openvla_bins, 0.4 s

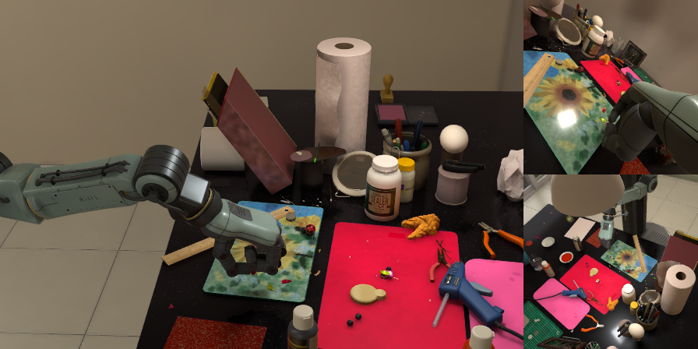R -11 168 1197, 8 86 51, 98 -15 10, 0, tips 22 43 129, 25 66 131, 8 52 83, -14 49 73. Camera 783, -2 -87 -50

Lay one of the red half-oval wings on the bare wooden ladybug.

182 128 126 129 174 154 0 128 128 128 128 128 128 128 128 128 128 128 128
